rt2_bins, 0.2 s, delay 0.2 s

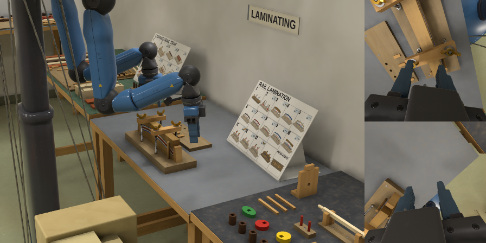R 336 -431 196, 8 -6 -100, -60 -80 1, 44. L 361 -30 193, 5 -5 -100, -83 55 -7, 44. Base. Camera -539 -1961 935, 44 82 -36, 88 -47 1

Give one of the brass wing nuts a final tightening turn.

0 128 128 128 128 128 128 135 125 128 128 127 128 157 135 128 128 128
